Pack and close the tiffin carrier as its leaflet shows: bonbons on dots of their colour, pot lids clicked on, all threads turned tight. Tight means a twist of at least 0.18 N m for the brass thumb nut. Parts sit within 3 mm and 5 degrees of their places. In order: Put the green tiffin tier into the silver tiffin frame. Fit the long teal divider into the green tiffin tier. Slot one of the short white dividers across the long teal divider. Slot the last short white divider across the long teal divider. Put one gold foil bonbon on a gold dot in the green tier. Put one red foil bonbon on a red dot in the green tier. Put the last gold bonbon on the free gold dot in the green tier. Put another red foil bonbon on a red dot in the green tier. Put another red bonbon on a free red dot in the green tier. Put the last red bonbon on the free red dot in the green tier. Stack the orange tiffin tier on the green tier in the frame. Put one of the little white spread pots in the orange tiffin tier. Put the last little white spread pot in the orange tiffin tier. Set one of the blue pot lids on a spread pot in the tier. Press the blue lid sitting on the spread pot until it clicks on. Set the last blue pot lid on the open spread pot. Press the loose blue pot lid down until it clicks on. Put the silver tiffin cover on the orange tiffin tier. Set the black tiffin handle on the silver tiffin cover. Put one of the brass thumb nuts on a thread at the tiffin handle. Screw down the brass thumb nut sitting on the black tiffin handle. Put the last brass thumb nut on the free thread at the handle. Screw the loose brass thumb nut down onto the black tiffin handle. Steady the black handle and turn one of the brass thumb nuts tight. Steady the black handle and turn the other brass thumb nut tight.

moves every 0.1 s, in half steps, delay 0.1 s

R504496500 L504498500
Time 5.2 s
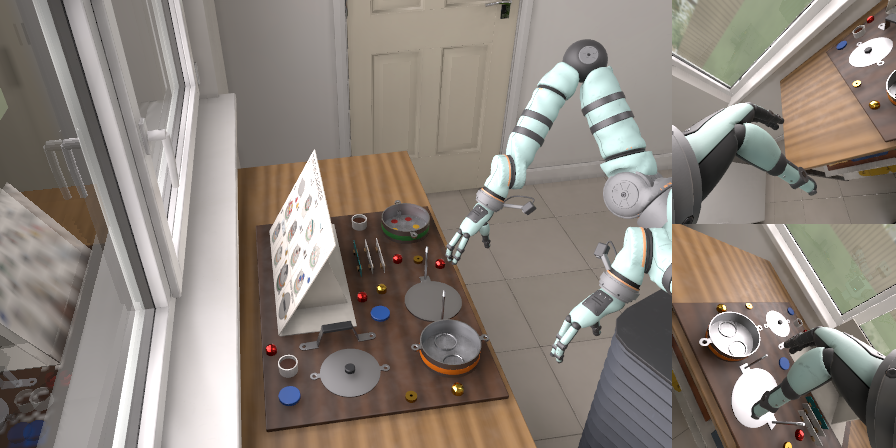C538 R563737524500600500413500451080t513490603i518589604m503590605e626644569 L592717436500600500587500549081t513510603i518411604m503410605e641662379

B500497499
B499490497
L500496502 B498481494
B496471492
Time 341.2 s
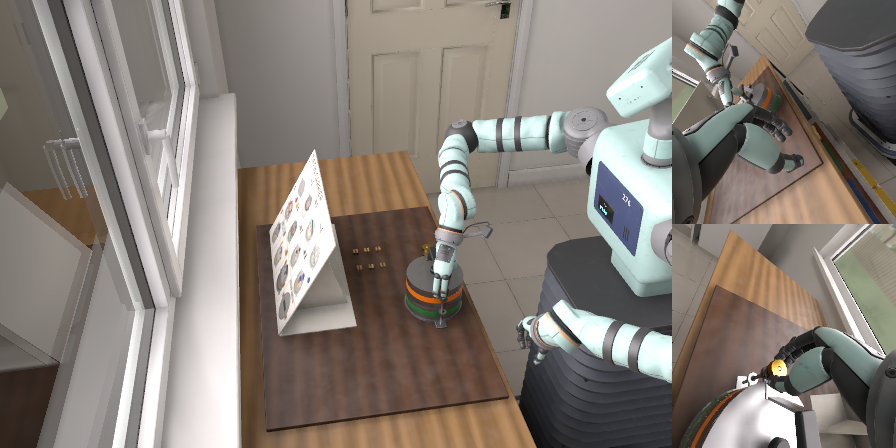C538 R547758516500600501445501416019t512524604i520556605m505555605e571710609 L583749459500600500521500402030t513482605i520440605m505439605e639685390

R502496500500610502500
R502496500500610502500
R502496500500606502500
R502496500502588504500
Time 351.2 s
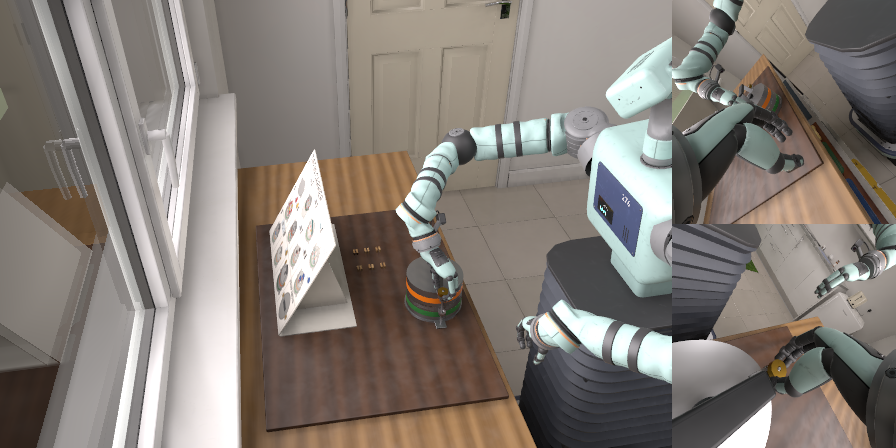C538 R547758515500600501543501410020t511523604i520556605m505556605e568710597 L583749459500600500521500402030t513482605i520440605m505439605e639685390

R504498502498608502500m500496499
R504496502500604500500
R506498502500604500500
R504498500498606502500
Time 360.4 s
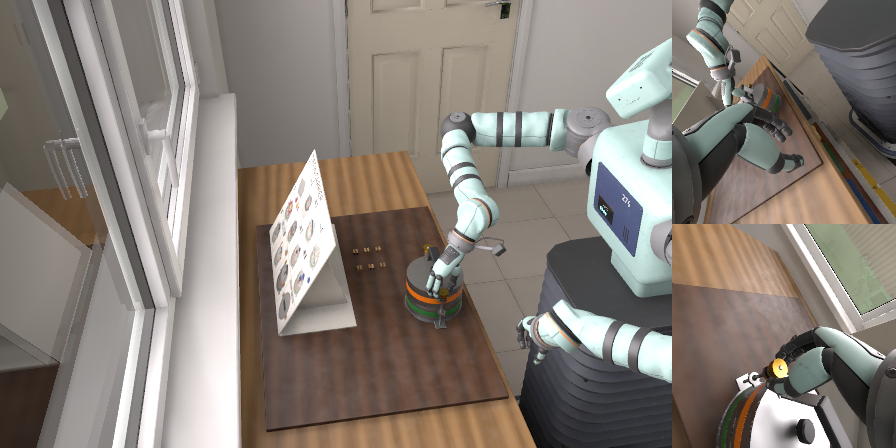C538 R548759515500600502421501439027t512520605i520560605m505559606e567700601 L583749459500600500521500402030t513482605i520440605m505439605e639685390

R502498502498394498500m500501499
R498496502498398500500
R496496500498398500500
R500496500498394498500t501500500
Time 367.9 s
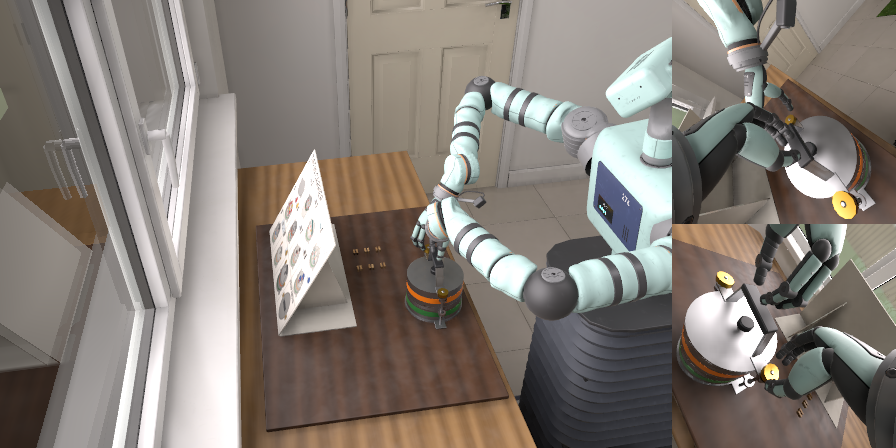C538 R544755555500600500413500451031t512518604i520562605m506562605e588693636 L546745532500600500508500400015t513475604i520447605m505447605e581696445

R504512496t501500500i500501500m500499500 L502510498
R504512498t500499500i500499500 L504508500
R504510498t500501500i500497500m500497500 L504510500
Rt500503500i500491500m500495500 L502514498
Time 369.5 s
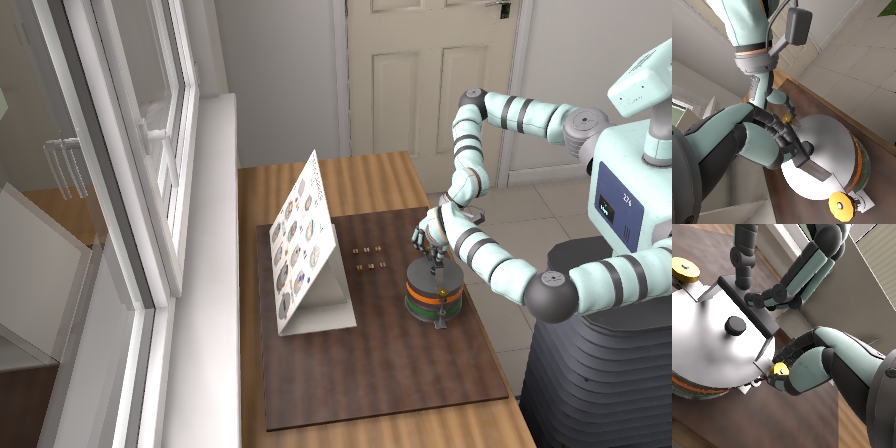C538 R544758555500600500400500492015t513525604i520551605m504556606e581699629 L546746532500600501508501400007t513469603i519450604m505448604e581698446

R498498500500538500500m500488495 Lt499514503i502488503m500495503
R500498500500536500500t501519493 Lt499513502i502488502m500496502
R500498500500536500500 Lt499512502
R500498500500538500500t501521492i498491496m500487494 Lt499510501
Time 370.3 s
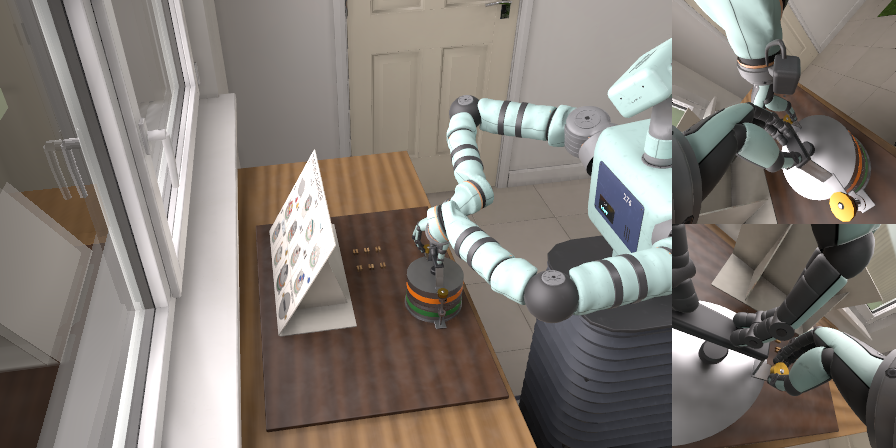C538 R544759555500600500406500535015t513526604i520551605m506556605e575698619 L546746532500600501508501400021t513478605i521443606m505446606e581698446

Lt499505501i500497501
Rt501518494i499492497m499489496 Lt499504501i500498501
Rt500504499i500498499m499497499
Rt500499500i500501500m499501500 Lt499503500i500499500m500498500
R502498502500498500500t500499500i499502500m500501500 Lt499502500i500499500m500499500
R502498504500492500500t500498500i499502500m500502500 Li500499500
R502498504500482500500t500498500i499502500m500502500 Lt500501500i500501500
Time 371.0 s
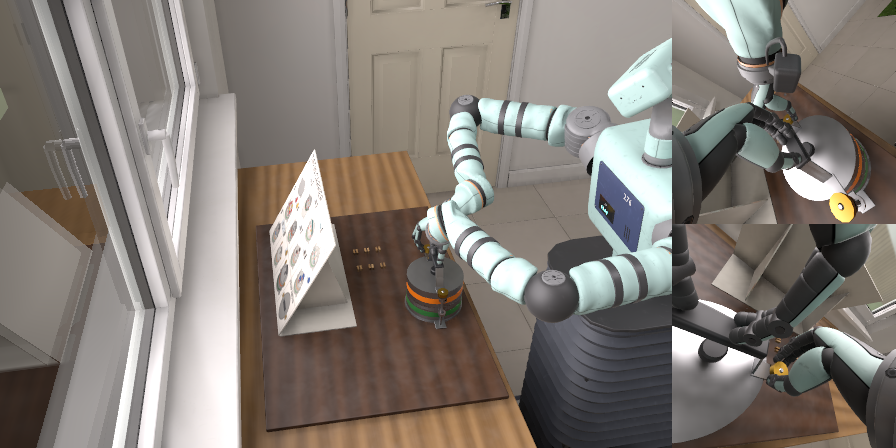C538 R544758555499600500406499533019t513524604i520553605m505558606e575698619 L546746533500600501508501400022t512478605i520443606m505445606e581698446

R500498506500468498500t499495500i500505500m500505500
R500498504500446498500i500506500m500503499 Lt500500501i500502500
R500498502500430500500i500506500m500501499 Lt500499501m500501500
R500498500500422502500i500503500 Lt500498501i500503500
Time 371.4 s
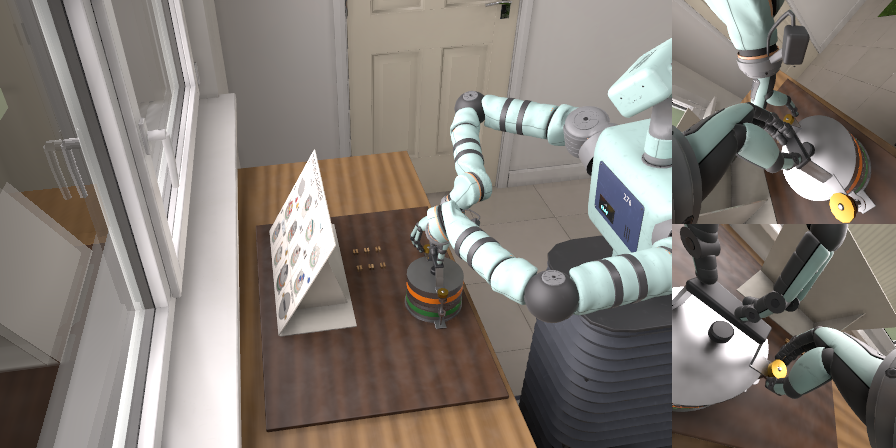C538 R544758556500600500400500495029t513519604i520560605m506561605e582698629 L546746533500600500508500400021t512478605i520444606m505445606e581698446

R500498498500426500500 Lt500497500
R502496496498442500500t500499500e524482526 Li500504500
R502496494498460500500t500504500i500497500m500497500 Lt500496499i500504499
R500498494500480500500i500491500m500491500
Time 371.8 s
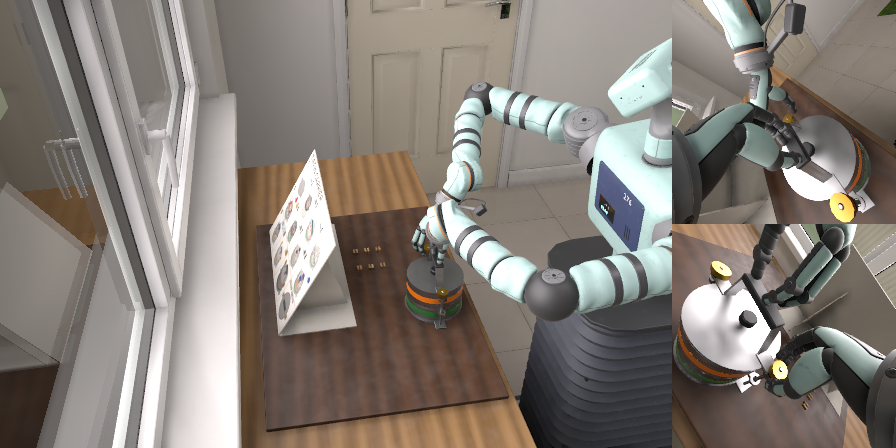C538 R545758555500600500412500453029t513519604i520561605m505561605e587696635 L546746533500600500508500400021t512478605i520444606m505446606e581698446

R500498496i500490500m500493500 Lt500495499i499504499
Rt500503500i500496500 Lt500495499i499503499
R500498500500502500500t500503500i500497500m500501500 Lt500495499
R500498500500504500500t500501500
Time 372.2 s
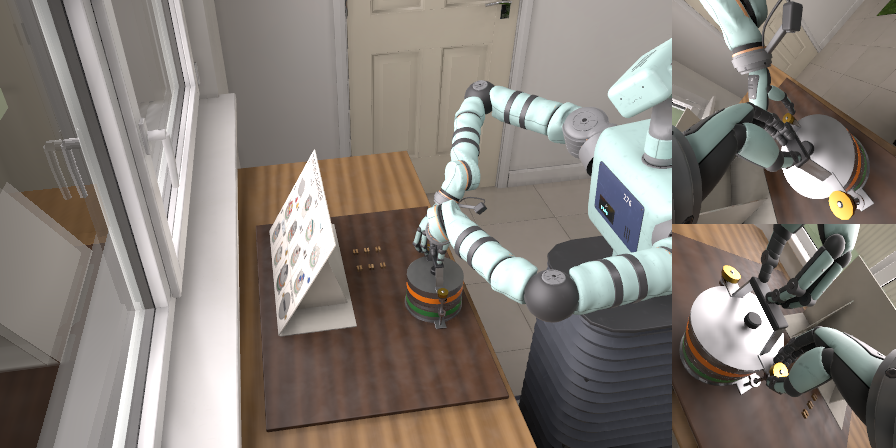C538 R544758555500600501413500451019t513522604i520553605m506556606e587695635 L546746532500600500508500400017t513477605i520448605m505446605e581697446

R500498500500510500500t501507498i500496499m500495498 Lt500495499i500499500m500501500
R500500500500522500500t502517495i499491497m499488496 Li500498500
R500500500500532500500t502520493i498490496m499487495 Lt500494499
R498498500500536500500i498490496m499487495
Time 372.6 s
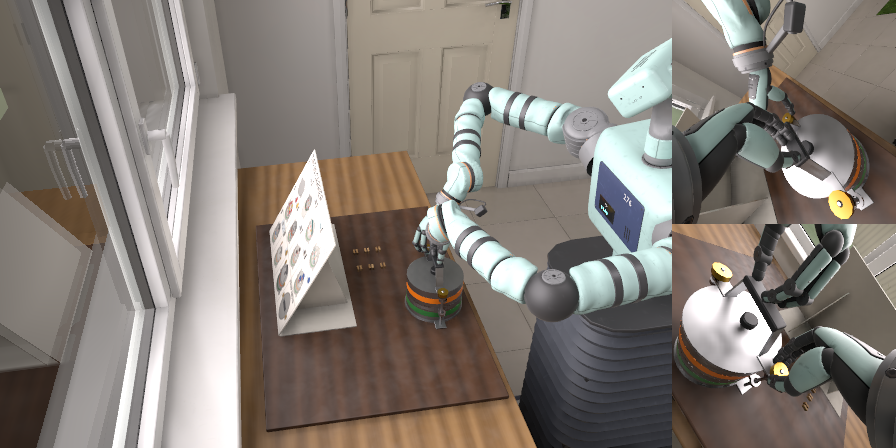C538 R544758555500600501408500462016t513525604i520551605m505556605e586696634 L546746532500600499508499400017t513476604i520448605m505446605e581697446

R498498500500536500500t502521492i498489496m500486494 Li501499501
R498498500500538500500t502519493i499491497m500488495 Li501499501
R500498500500538500500
R500498500500536500500 Lt500494500i500498501
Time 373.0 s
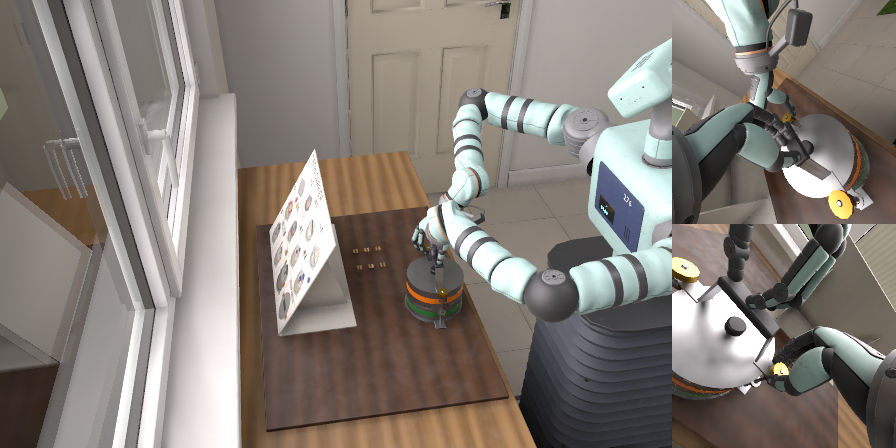C538 R544758555500600500401500489015t513525604i520550605m506555605e582698630 L546746532500600499508499400016t513476604i520448605m505447605e581697446

R500498502500536500500t502520493m499487495 Lm500499501
R500498502500538500500 Li500497501
R500498500500538500500t503522491i497490496m499485494
R498498502500536500500t504525490i497488496m498483493
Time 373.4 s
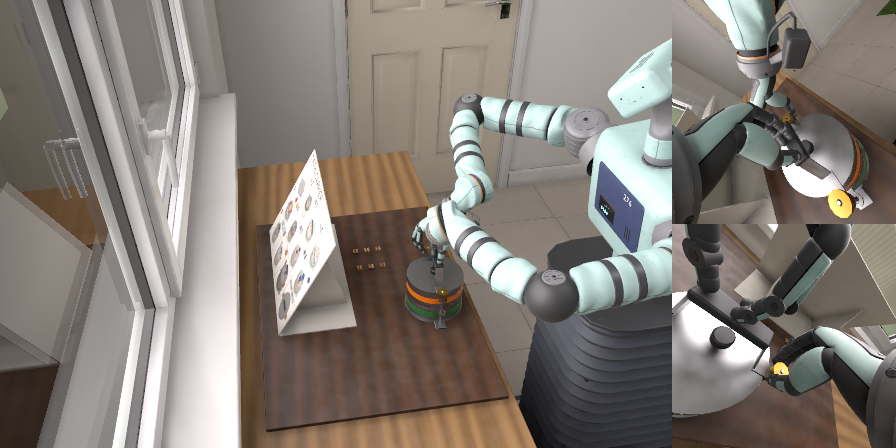C538 R544758555500600500402500520015t512525604i520550605m506556606e577699623 L546746532500600499508499400015t513475605i520447606m505446605e581697446

R500498502500532500500t504527488i497487495m498482492
R500498502500518500500t504524490i498488495m499484493
R500498502500506498500t504526488i498487494m500483492
hold
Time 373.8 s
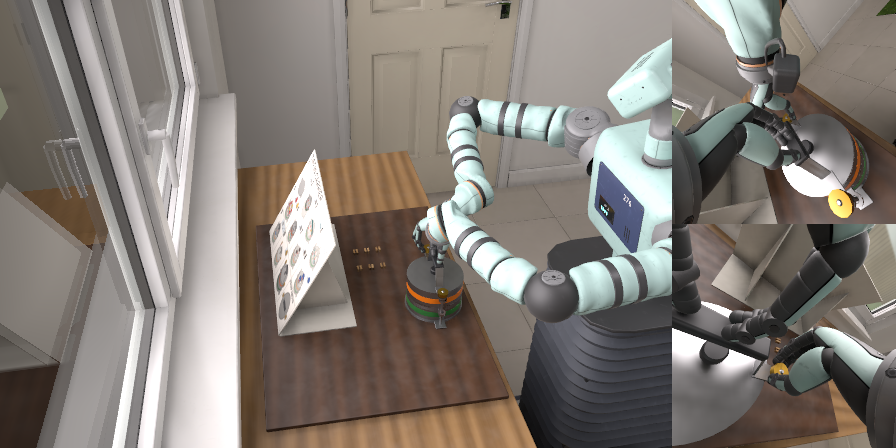C538 R544758555500600500406500535014t513526604i520550605m506555605e575699619 L546746532500600499508499400015t513474605i520447606m505446606e581697446

Ri497487495 Lt499496499m500499500
Rt502518493i498492497m499488495
Rt500504499i499498499m500497499 Lt499496498i501497500
R502498502t500499500i501500500m500501500
R502498504500496500500t500499500i500501500m500501500
R502498504500492500500t500498500i500501500m500502500
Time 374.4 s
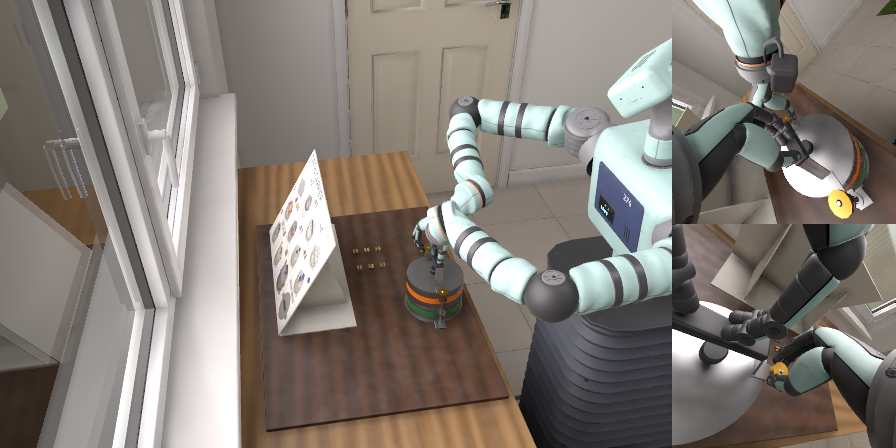C538 R544758555500600500406500534018t513524604i521552605m506557606e575698619 L546746532500600500508500400016t513475604i520447605m505446605e581697446

R502500506500482500500t500498500i500502500m500502500
R502500506500468500500t500494500i500507499m500505499 Lt500498500
R500498504500446500500i499508499m500503499e529496542
R500498502500430500500i499508500m500501500 Lt500499501
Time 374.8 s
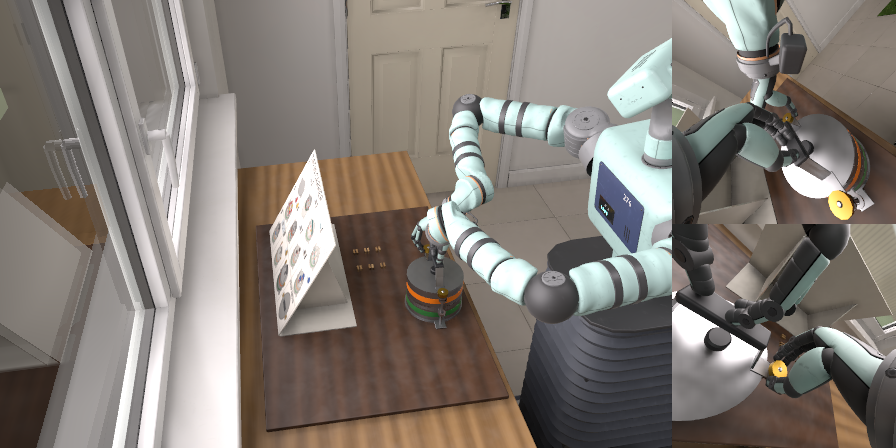C538 R544758556500600501401500516025t513520604i521557605m506561605e577699623 L546746532500600500508500400014t512473603i520447605m505447605e581698446

R500498502500422500500t500499500i499503500 Li501496502
R500498500498426500500 Lt500500501m501499501
R500498498498442500500i500499501
R502498496498462500500t499503501i500498501m500496500 Lt500501501
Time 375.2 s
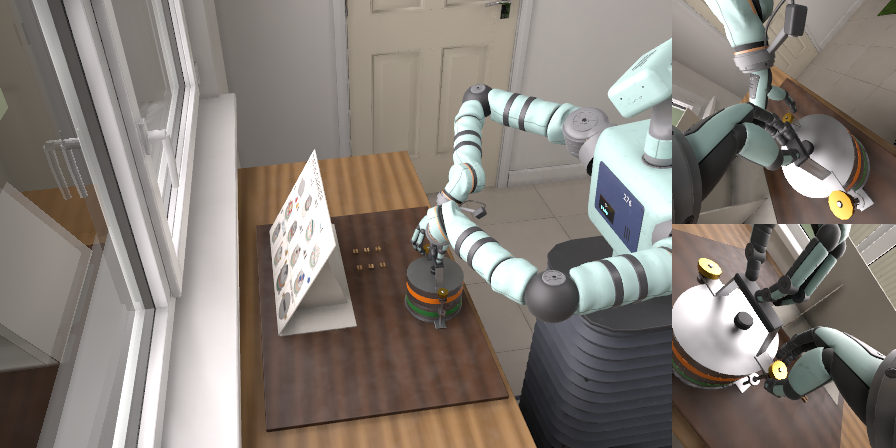C538 R544758556500600501407500462030t513518604i520561605m506561606e586697633 L546746532500600500508500400013t512473604i520447605m506446605e581698446

R502498496500482500500t499508501i500492501m500494500 Lm500499501
Rt500509501i500494500 Lt500501501
Rt500505500i500493500 Lt500502500i500495501
Rt500502499i500497499m499497499
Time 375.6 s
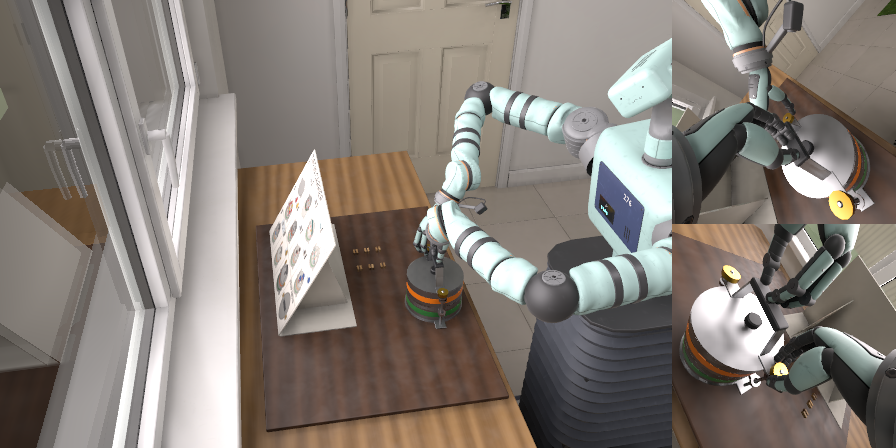C538 R545758555499600501413500451020t513524605i520555606m506557606e587696635 L546746532500600500508500400013t512473605i520447605m506446605e581698446

R498500500498504498500t501514495i499492497m499491496 Lt500503500i500494501
R498500500500508500500t503524490i498488496m499486494 Lt501503501
R500498500500520500500t503530487i498487495m499484493 Lt501503501m500498501
R498498500500532500500t503528488 Lt501503501i501494501
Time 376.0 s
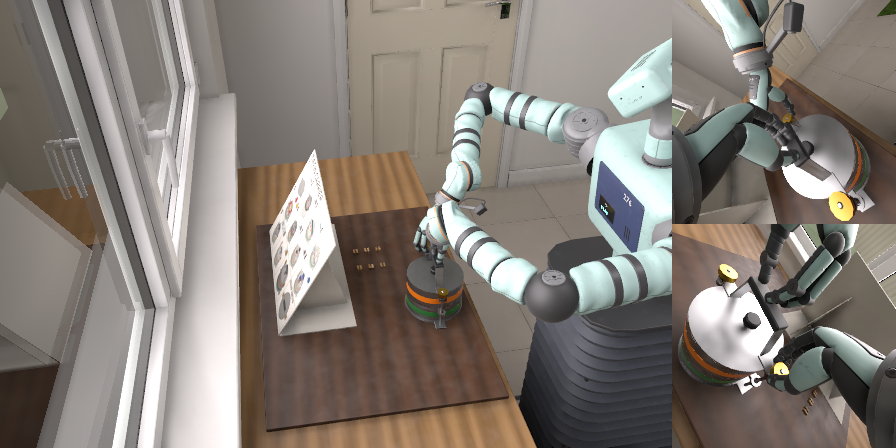C538 R545758555500600500410500455015t513526604i520551605m505556605e587697635 L546746532500600500508500400014t512474604i520447605m506447605e581698446

R498498500500538500500t502520492i499492497m500487495
R498498500500538500500 Lt501504501m499498501
R498498500500538500500m500488495
R498498500500538500500i498493498 Lt501505501
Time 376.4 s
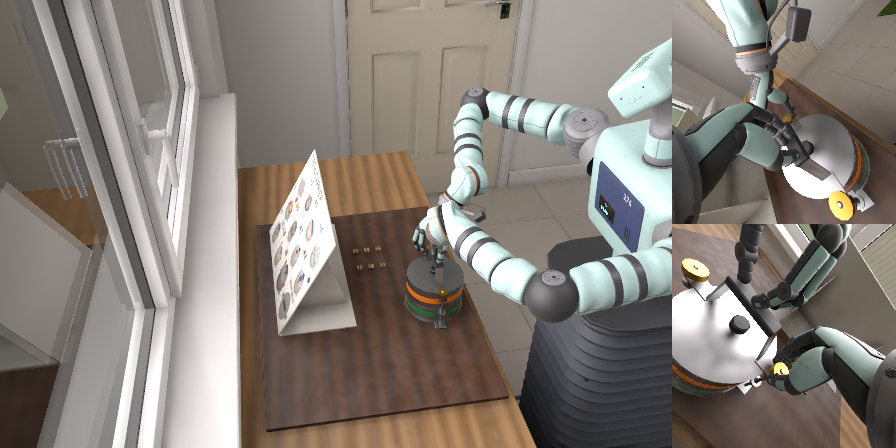C538 R544758555500600500402500482015t513525604i520550604m506556605e584699631 L546746532500600500508500400014t512473604i520446605m505447605e581698446

R498498500500536500500t502521492
R498498500502532500500t502520493e480498475
R500498500502518500500t503523492i498492497m499487495 Lt502506502i501495502
R500498502500506500500t503525490i498490496m499485494 Lm501497501
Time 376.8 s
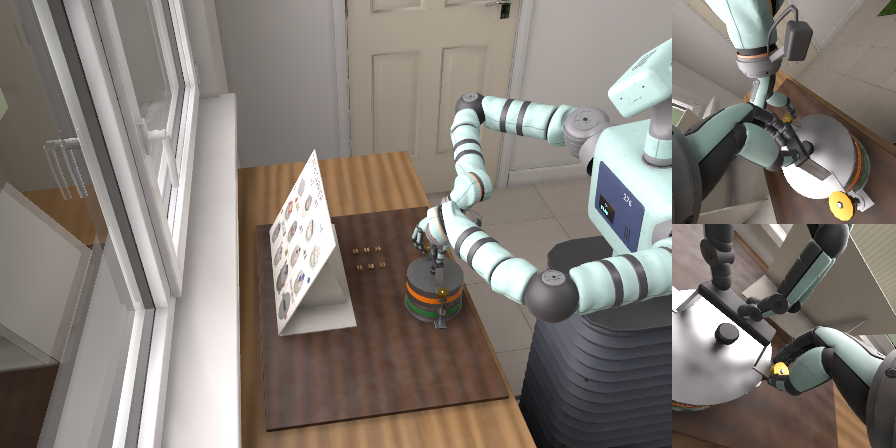C538 R544758555500600500400500506015t512525604i520551605m506556605e580699626 L546746532500600500508500400015t512473604i520446605m505447605e581698446

R500498502t504528487i498489495m499484493
Lt502507502
R500498502500504500500m498483493 Lt502507501
R500498502500518500500 Lm500499501
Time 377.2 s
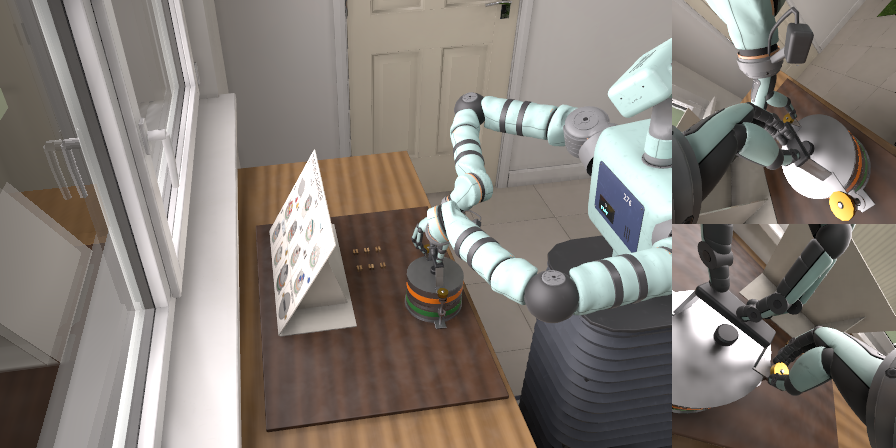C538 R544758555500600500400500509015t512526604i520551604m506556605e579699625 L546746532500600500508500400015t513473605i520447606m506445605e581698446

R498498502500532500500 Lt502508501
R498498502500538500500
R498498502500534500500 Li501494501
Lt501506501
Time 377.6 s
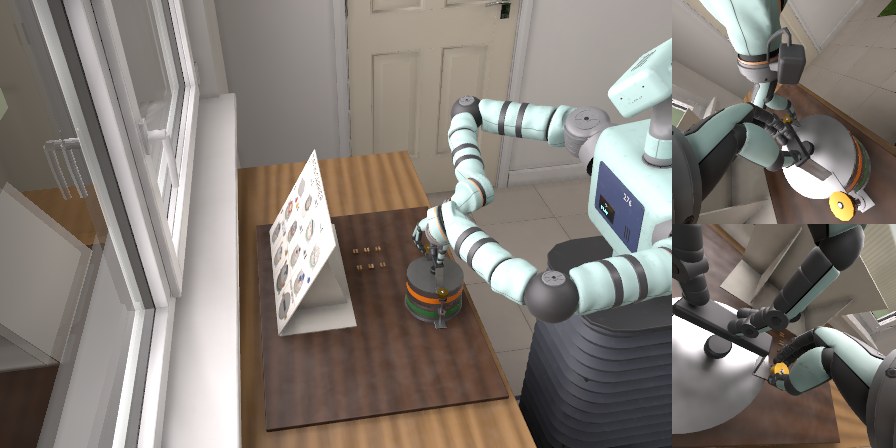C538 R544758554499600500405499533014t512526604i520551604m505556606e575699620 L546746532500600501508501400018t513476605i520447606m505445606e581698446

R500498502500506498500
Lm500500501
Lt500504501m500501500
Rt502519493i499493497m500488495 Lt500503501
Rt500505499i500498500m500497499 Li500497500
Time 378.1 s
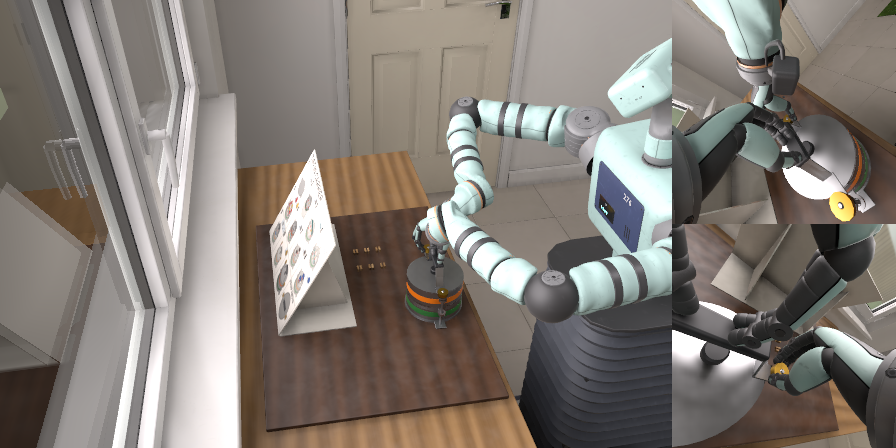C538 R544758555500600500406500535015t512526604i520551604m505556606e575699619 L546746532500600501508501400019t513477605i521444606m505446606e581698446

R500498504500498500500t500499500i500501500m500501500 Lt500502501i500498500
R502498504500496500500t500499500i500501500m499501500
R502498504500492500500t500499500i500502500m500502500 Li500499500
R502498506500482500500t500498500i500502500m500502500 Lt499502501
R502498506500468498500t500494500i499506500m500505500 Lt499501501i500501500
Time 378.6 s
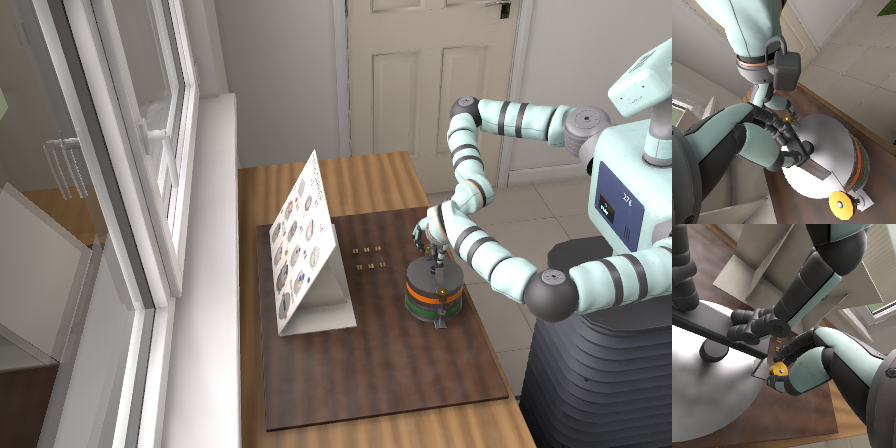C538 R544758555499600500405499532019t512523604i520553605m505558606e575699620 L546746532500600500508500400019t513477605i520444606m505446605e581697446

R502500502500446498500t500493500i499507500m500503500
R500500500500428500500t500496500i499507500m500501499e538494551 Lt499501500
R500498500500422500500i500503500 Li499502500
R500498500498426500500 Lt499500500
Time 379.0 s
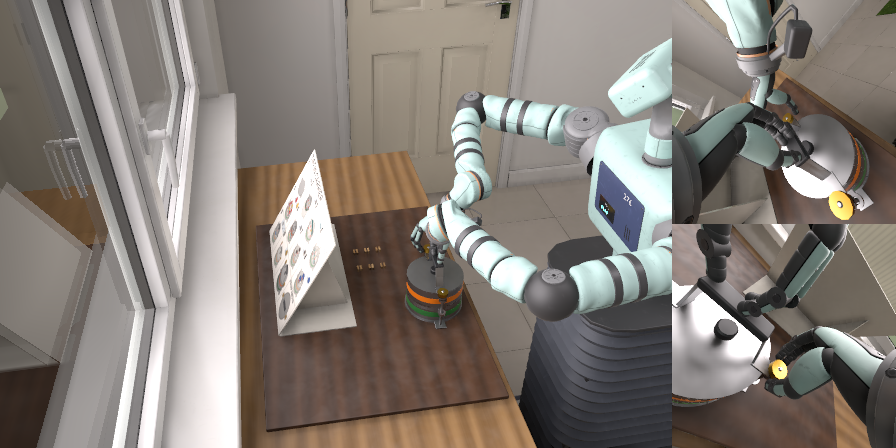C538 R544758556500600501400500495031t512517604i519560605m505561606e582699629 L546746532500600499508499400019t513476605i520444606m505446605e581697446

R500498496498440500500i501499500 Lm500499500
R502498494498460500500t500505500i500498500m500497500 Li500502500
R500498496500482500500i500492500m500491500 Lt500498500
R500498498t500505500i500490500m500496500
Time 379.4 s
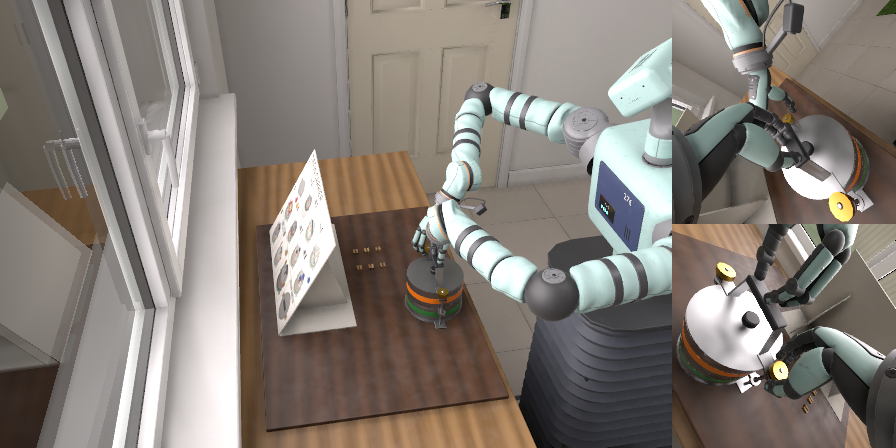C538 R545758555500600500412500453030t512518604i520561605m505560605e587697635 L546746533500600499508499400019t512477605i520445606m505446605e581697446

Rt500504500i500496500m500495500 Lt499497500i500502500
Rt500504500i500496500m500501500
R500498498500504500500t500504500 Li499503500
R500498498500510500500t501507498i499496499m500495498 Lt499496499i499503499
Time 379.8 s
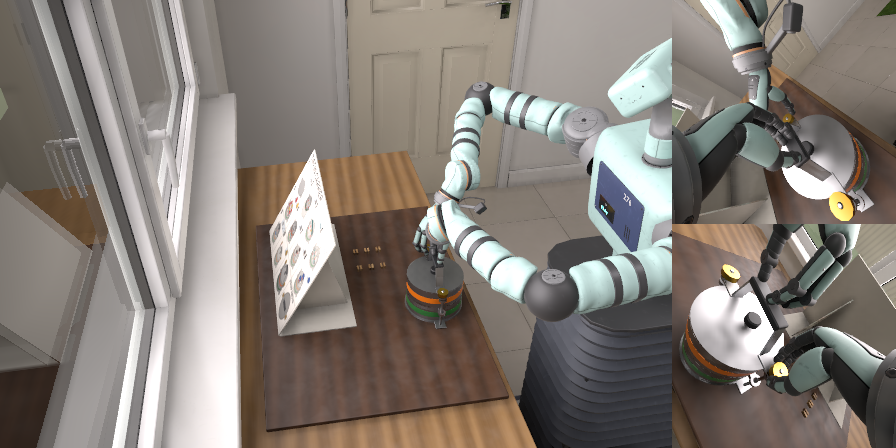C538 R545758555500600501413500451019t512523605i520554605m505557606e587696635 L546746532500600500508500400019t513477605i520445606m505446605e581697446

R500498498500520500500t502517494i499492497m500489496
R498498498500532500500t503520492i498491496m500487495
R498498498500536500500t503519493 Lt499496499
R498498500500536500500t504521492i499491497m499487495 Lt499496499i501499500m500501500
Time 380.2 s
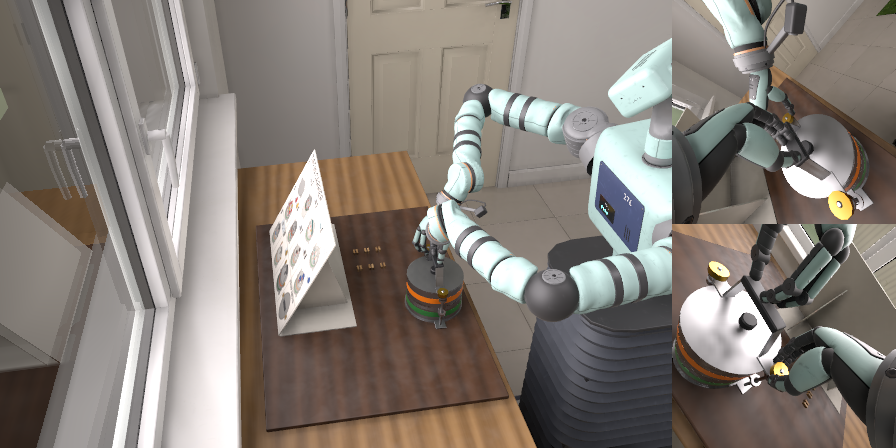C538 R545758555500600501406500465016t512525604i520551604m506556605e586698633 L546746532500600499508499400017t513476604i519448605m505446605e581697446

R498498500500538500500t505524491i499491497m498485494
R498498500500538500500t506527489i498489497m498484493
R498498500500538500500t507528487i498489496m499483492 Lt499496500i500498501
R498498502500532500500
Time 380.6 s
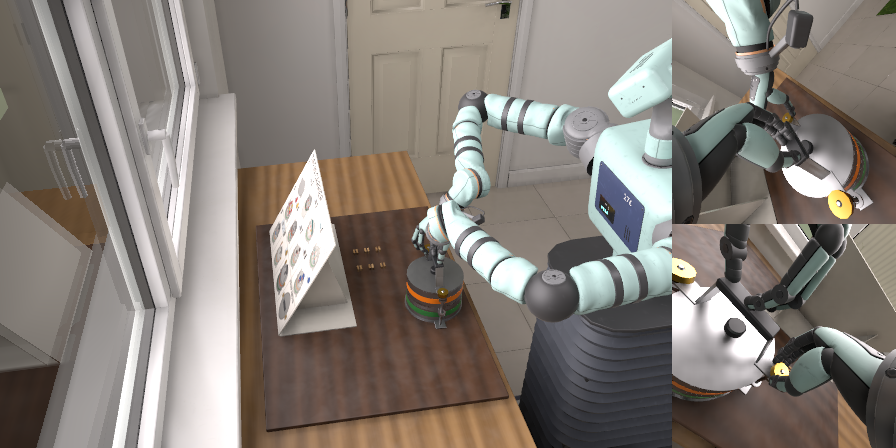C538 R544758555500600500400500492015t510525604i520550604m505556605e582700629 L546746532500600499508499400016t513476604i520448605m505446605e581697446

R498498502500518500500 Lt499496500i500498501
Lm500500501
Li500497501
hold
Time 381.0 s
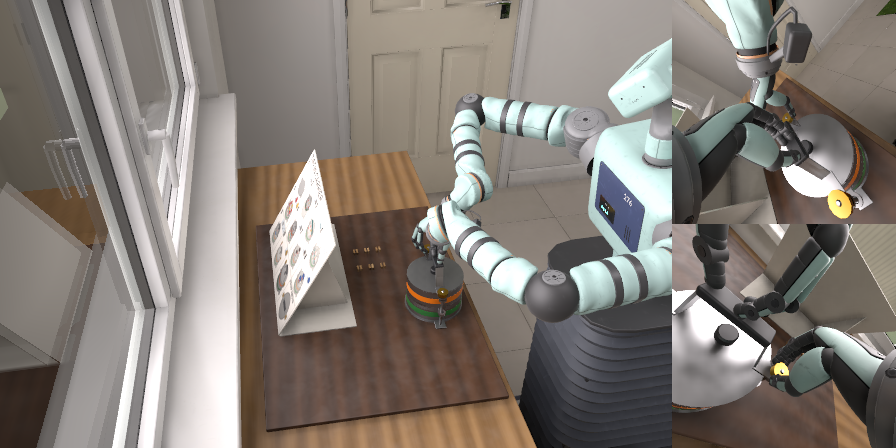C538 R544758555500600500400500507014t510525604i521549604m507556605e579700626 L546746532500600500508500400015t513475604i520448605m505447605e581697446

Lt499496500i501497501
R500498502500506500500
R500498502500520500500t508528487 Lm500499500
R498498500500532500500e480492471 Lt498496499i501497500
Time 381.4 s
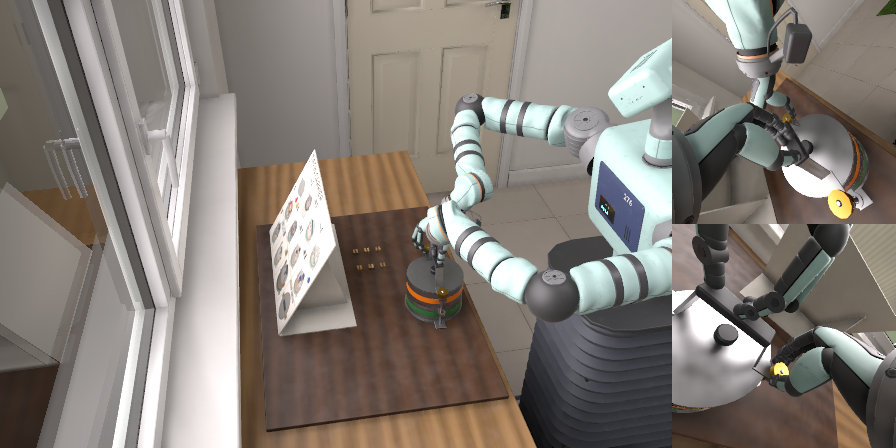C538 R544758555500600500400500508014t511526604i521549604m507556605e579700626 L546746532500600500508500400015t513475605i520447605m505447605e581697446

R498498502500538500500
R498498502500534500500 Li500497500
hold
R500498502500506498500t510528488m498482492
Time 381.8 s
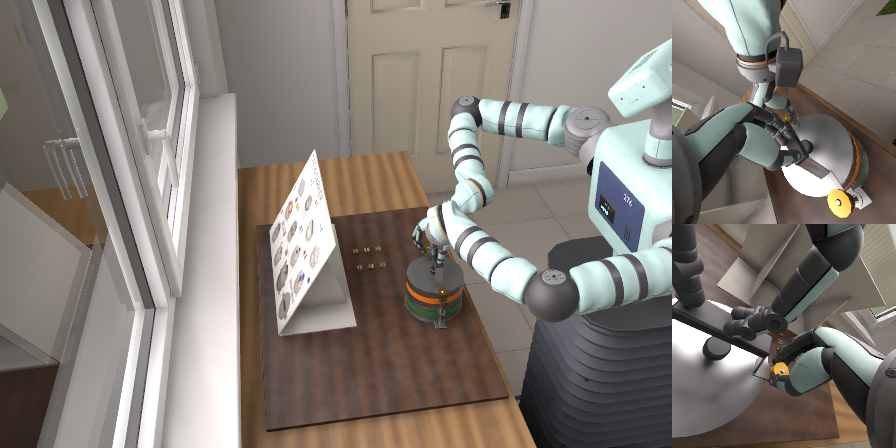C538 R544758555499600500406499534014t510526604i521549604m507556605e575699619 L546746532500600499508499400016t513474604i520446605m505446605e581697446

Li500498501
hold
Lt498497499
hold
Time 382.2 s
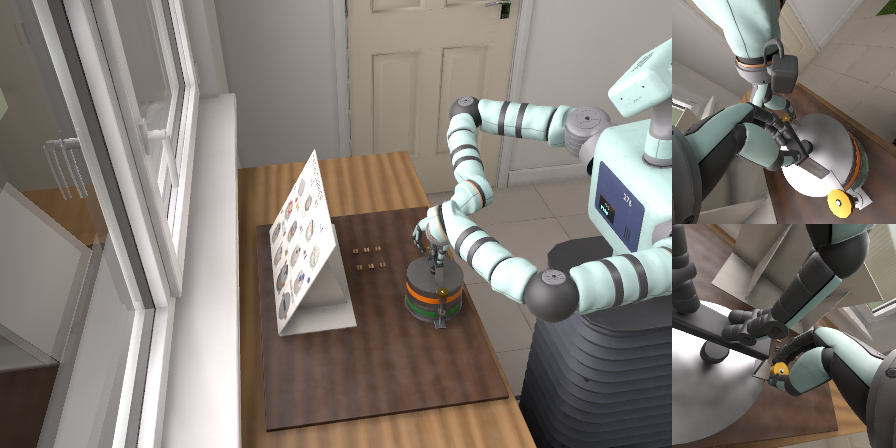C538 R544758555500600500406500535015t512526604i521550604m508556605e575699619 L546746532500600499508499400016t513475604i520446605m505447605e581697446

Rt507523491i497491497m497484494
Rt503509498i499496499m498494498
R500498500500500500500t499500500i500500499m501500500
R500498502500498500500t500499500i501501500m501501500 Lt498496500m500499501
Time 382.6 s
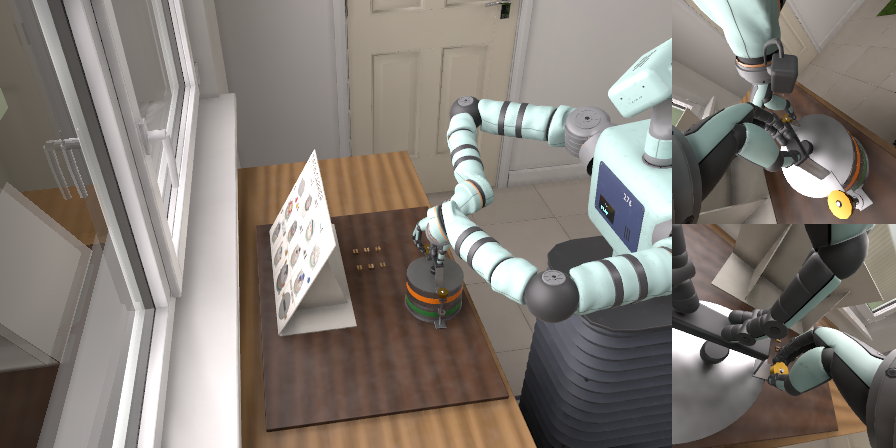C538 R544758555500600500406500535015t512525604i520551605m506557606e575699619 L546746532500600500508500400016t513475604i520447605m505447605e581697446

R502498504500494500500t500499500i500502500m501502500
R500498506500486500500t500498500i500502500m500502500
R500498506500474500500t500494500i500505500m500504500
R500500504500452500500t501494500i499508500m499504499
